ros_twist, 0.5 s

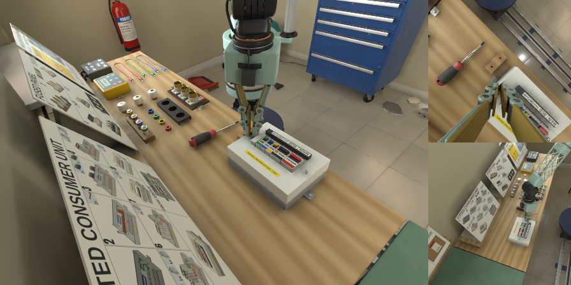R 768 288 92, 1 0 -100, -17 99 0, 7. Base. Camera 1275 465 534, -63 -39 -67, -44 89 -10

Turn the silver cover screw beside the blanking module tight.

twist: {linear: {x: 0.001, y: 0.005, z: 0.000}, angular: {x: 0.00, y: 0.00, z: -0.71}}
gripper: {position: 0.013}
cmd_vel: {linear: {x: 0.000, y: 0.000}, angular: {z: 0.000}}
